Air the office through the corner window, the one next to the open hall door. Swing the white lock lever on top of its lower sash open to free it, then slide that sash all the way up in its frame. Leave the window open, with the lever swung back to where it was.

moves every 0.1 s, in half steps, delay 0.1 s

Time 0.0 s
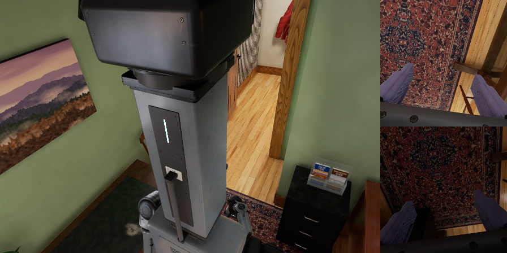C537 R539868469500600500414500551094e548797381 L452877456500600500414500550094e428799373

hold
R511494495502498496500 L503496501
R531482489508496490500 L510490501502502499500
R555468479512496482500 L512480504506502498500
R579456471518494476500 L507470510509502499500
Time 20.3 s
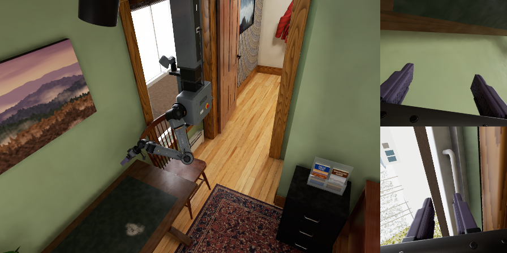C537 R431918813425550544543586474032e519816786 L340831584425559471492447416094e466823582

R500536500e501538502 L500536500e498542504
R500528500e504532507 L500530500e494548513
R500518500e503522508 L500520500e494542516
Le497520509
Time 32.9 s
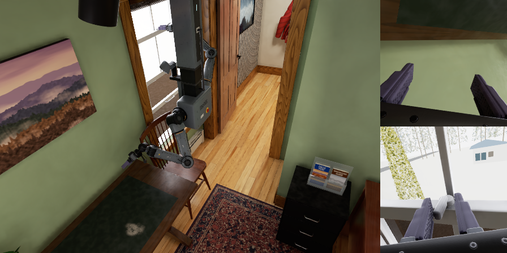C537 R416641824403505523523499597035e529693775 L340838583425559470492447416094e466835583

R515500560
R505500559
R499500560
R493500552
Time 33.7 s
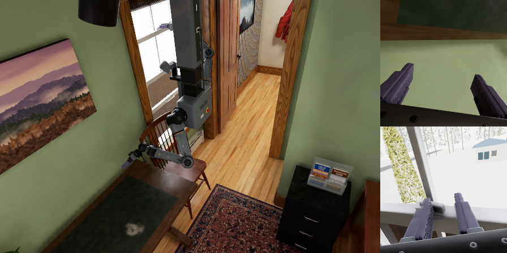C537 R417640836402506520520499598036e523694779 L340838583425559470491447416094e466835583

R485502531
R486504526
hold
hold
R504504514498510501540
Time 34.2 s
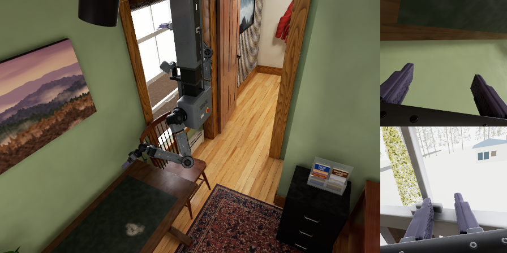C537 R416640838402506521521499598035e521694780 L341838583425559471491447416094e466835583

R523504506498510501540
R551502484499506503540
R577498464501502502540
R585498462500502500540
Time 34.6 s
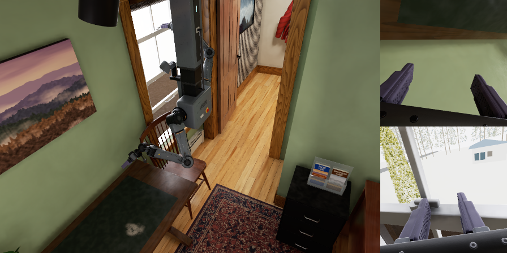C537 R422641837403505524524500597052e528695779 L340838584425559471492447416094e466835584

R580500462499502498527
R563500469
R544500479
R522500490
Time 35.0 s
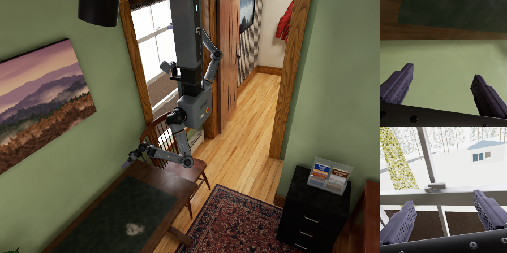C537 R439641829403505525525500597093e543698774 L340838584425559471491447416094e466835584

hold
hold
hold
hold
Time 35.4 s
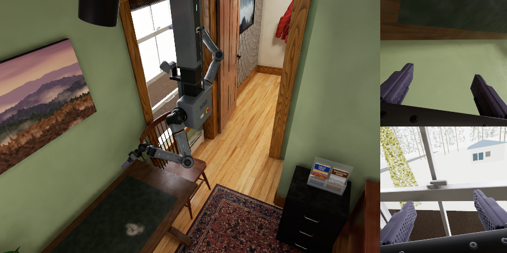C537 R442641827403505525525500597093e545699773 L340838584425559471492447416094e466835584

hold
hold
hold
hold
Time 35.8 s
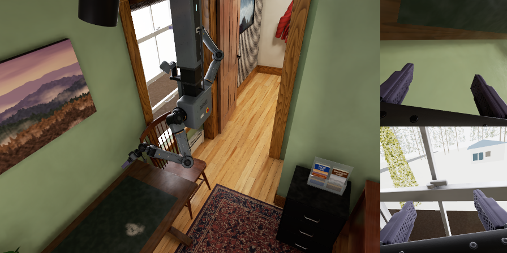C537 R442641827403505525525500597093e545699773 L340838584425559471492447416094e466835584

hold
hold
hold
hold
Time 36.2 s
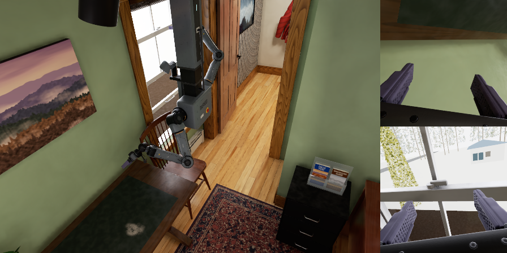C537 R442641827403505525525500597093e545699773 L340838584425559471492447416094e466835584

done
